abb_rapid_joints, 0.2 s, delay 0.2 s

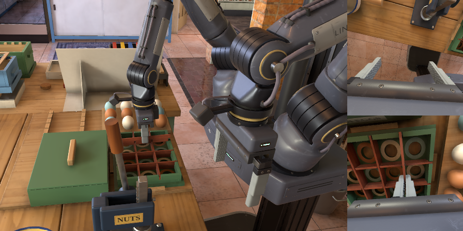R joints -14 41 -8 120 -31 28 45, 372 -144 60, -5 1 -100, -14 -99 0, 3. L joints 4 -3 -2 117 -22 65 3, 327 302 269, 0 0 -100, 0 -100 0, 110. Torso joints 526. Base. Camera 593 659 631, -32 -81 -50, -94 33 6
T_ROB_R: MoveAbsJ [-14.1,41.5,-7.6,119.8,-30.6,28.0,45.1], vmax, fine, tool0;
T_ROB_R: g_MoveTo 3.2;
T_ROB_L: MoveAbsJ [4.4,-2.8,-2.2,117.2,-22.2,65.0,2.8], vmax, fine, tool0;
T_ROB_L: g_MoveTo 110.0;
Set_torso [526.0];
Set_base [0.0,0.0,0.0];

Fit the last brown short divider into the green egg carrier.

T_ROB_R: MoveAbsJ [-14.0,43.5,-8.1,119.1,-30.8,26.9,45.3], vmax, fine, tool0;
T_ROB_R: g_MoveTo 0.2;
Set_base [0.0,0.1,0.0];
